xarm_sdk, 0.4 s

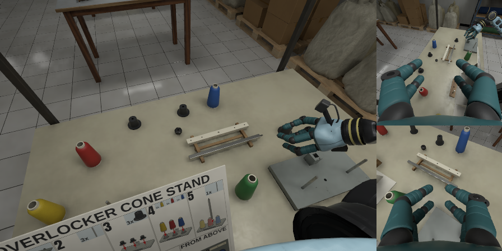R 314 -401 174, 60 36 -72, 51 -86 0, 21, tips 19 -19 131, 19 19 131, -19 19 131, -19 -19 131. L 409 182 438, 29 -82 -49, -95 -31 -3, 62, tips 19 39 131, 19 -39 131, -19 -39 131, -19 39 131. Base. Camera 123 -27 603, 59 -22 -78, -35 -94 0
right.set_servo_cartesian([314.2, -400.5, 173.8, -179.9, -44.3, 30.8])
right.set_gripper_position(163)
right.move_thumb(18.6, -18.8, 130.9)
right.move_index(18.6, 18.8, 130.9)
right.move_middle(-18.6, 19.1, 131.3)
right.move_ring(-18.6, -19.0, 130.9)
left.set_servo_cartesian([408.5, 181.8, 437.8, -176.3, -60.4, -75.1])
left.set_gripper_position(471)
left.move_thumb(18.6, 38.8, 131.3)
left.move_index(18.6, -39.3, 130.6)
left.move_middle(-18.6, -39.3, 130.6)
left.move_ring(-18.6, 39.3, 130.7)
base.move(0.0, 0.0, 0.0)

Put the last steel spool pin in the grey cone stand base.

right.set_servo_cartesian([351.6, -297.5, 175.1, -179.8, -44.9, 52.3])
right.set_gripper_position(162)
right.move_thumb(18.5, -18.8, 131.0)
right.move_index(18.6, 18.7, 130.9)
right.move_middle(-18.6, 18.8, 131.5)
right.move_ring(-18.6, -19.3, 131.0)
left.set_servo_cartesian([408.6, 181.9, 437.7, -176.2, -60.3, -75.2])
left.set_gripper_position(473)
left.move_thumb(18.6, 38.9, 131.2)
left.move_index(18.6, -40.0, 131.4)
left.move_middle(-18.6, -40.0, 131.4)
left.move_ring(-18.6, 40.0, 131.4)
